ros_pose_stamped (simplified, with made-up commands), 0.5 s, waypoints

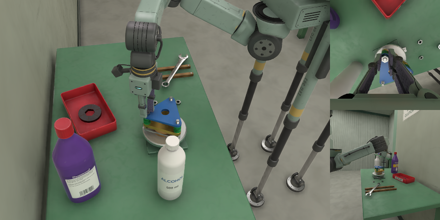R 693 149 140, 0 0 -100, -55 -84 0, 17. Base. Camera 847 765 816, -22 -64 -73, -95 31 2
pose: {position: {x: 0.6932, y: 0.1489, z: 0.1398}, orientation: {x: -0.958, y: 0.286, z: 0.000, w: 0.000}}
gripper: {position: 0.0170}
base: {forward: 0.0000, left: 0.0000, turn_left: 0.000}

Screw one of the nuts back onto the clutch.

pose: {position: {x: 0.6911, y: 0.1474, z: 0.1397}, orientation: {x: -0.867, y: 0.497, z: 0.000, w: 0.001}}
gripper: {position: 0.0123}
